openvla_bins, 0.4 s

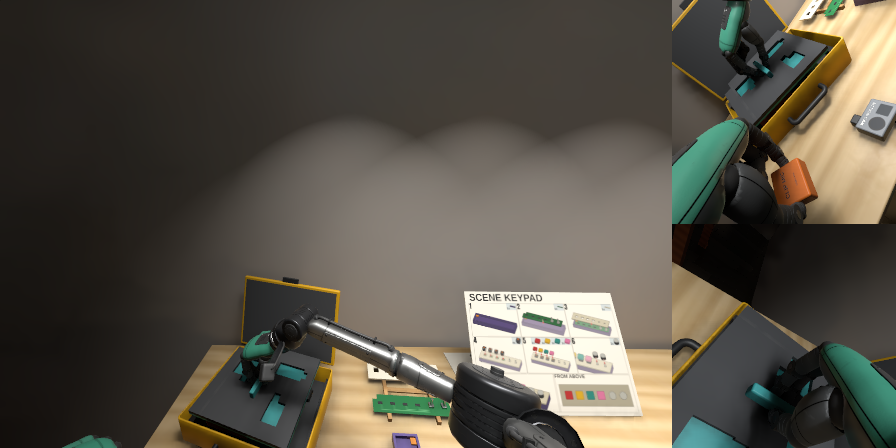R -185 374 546, -5 93 36, -96 -14 25, 7, tips 15 34 124, 24 56 125, 7 56 125, -10 43 56, -22 42 51. L -340 417 321, -3 96 27, -51 22 -83, 27, tips 14 -16 124, 15 -70 125, 6 -45 63, -10 -43 56, -22 -42 51. Base. Camera 1423, 1 -96 -28

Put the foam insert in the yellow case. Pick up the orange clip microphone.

133 134 129 129 129 126 0 128 128 128 128 128 128 128 128 128 128 128 128 128 128 128 128 128 128 128 128 128 31 128 128 128 128 128 128 128 128 128 128 128 128 128 128 128 128 128 128
